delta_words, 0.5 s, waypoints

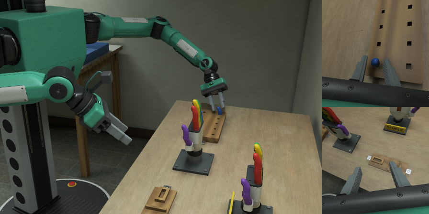R -93 423 815, 69 71 17, 23 0 -97, 58. L 255 600 1409, 16 69 -70, -85 46 26, 34. Base. Camera 1431, 0 39 92, 100 -1 0

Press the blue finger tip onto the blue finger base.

R right 0 L left 1 up 1 near 2 tipaway 0 B500500500
